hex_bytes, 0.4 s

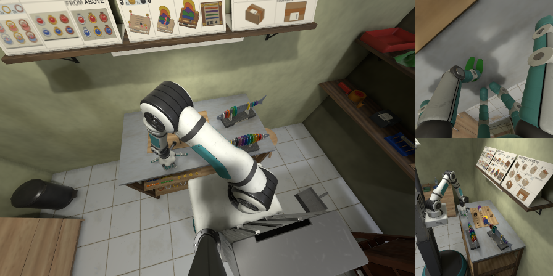R -239 876 323, 0 100 0, 24 0 -97, 27, tips 0 -25 147, 113 -37 129, 11 16 146, -12 16 146, -113 -36 129. Base. Head -14 59. Camera 896, 0 86 51, 100 0 0

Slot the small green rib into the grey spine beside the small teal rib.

8027947518087E7AAAB598007FA80180080080083183D7FE7DB8417FD800800800800800800800800
